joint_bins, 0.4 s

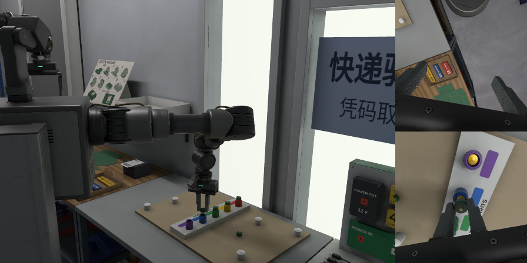R joints 77 96 -105 118 -64 -11 139, 252 -566 95, 0 1 -100, 50 86 0, 22. L joints 159 -5 -137 92 -28 66 -164, 456 28 540, 0 0 -100, 0 100 0, 110. Torso joints 806. Base. Camera -973 -303 737, 95 -19 -25, -19 -98 0

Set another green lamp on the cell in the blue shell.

123 125 122 124 140 125 125 39 128 128 128 129 128 128 128 255 128 128 128 128
